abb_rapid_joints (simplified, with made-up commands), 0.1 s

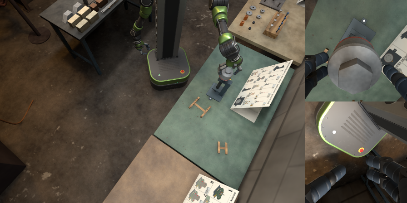R joints 102 -5 30 39 -41 95, 100 -253 645, -4 54 -84, -72 57 40, 29, tips 0 -24 145, 12 23 147, -12 23 146. L joints -8 31 62 -41 -86 -98, 672 212 1020, 2 2 -100, 30 95 2, 81, tips 0 50 145, 12 -49 147, -12 -49 147. Torso joints 822. Base. Camera 1236 -357 2042, -40 5 -92, 16 99 -2
T_ROB_R: MoveAbsJ [101.8,-5.3,30.5,39.5,-40.7,95.0], v10, fine, tool0;
T_ROB_R: g_MoveTo 29.4;
T_ROB_R: Set_thumb [0.0,-23.8,144.8];
T_ROB_R: Set_index [11.5,22.7,146.5];
T_ROB_R: Set_middle [-11.5,22.5,146.3];
T_ROB_L: MoveAbsJ [-8.0,31.0,62.0,-40.6,-85.5,-98.3], v10, fine, tool0;
T_ROB_L: g_MoveTo 81.0;
T_ROB_L: Set_thumb [0.0,49.6,145.5];
T_ROB_L: Set_index [11.5,-48.6,146.7];
T_ROB_L: Set_middle [-11.5,-48.5,146.7];
Set_torso [821.6];
Set_base [0.0,0.0,0.0];

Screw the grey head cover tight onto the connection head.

T_ROB_R: MoveAbsJ [101.9,-5.4,30.6,39.4,-40.8,95.0], v10, fine, tool0;
T_ROB_R: g_MoveTo 28.9;
T_ROB_R: Set_index [11.5,22.8,146.5];
T_ROB_R: Set_middle [-11.5,22.6,146.2];
T_ROB_L: MoveAbsJ [-7.6,40.3,46.1,-38.4,-102.7,-68.7], v800, fine, tool0;
T_ROB_L: g_MoveTo 72.1;
T_ROB_L: Set_thumb [0.0,44.6,145.4];
T_ROB_L: Set_index [11.5,-43.5,146.7];
T_ROB_L: Set_middle [-11.5,-43.5,146.7];
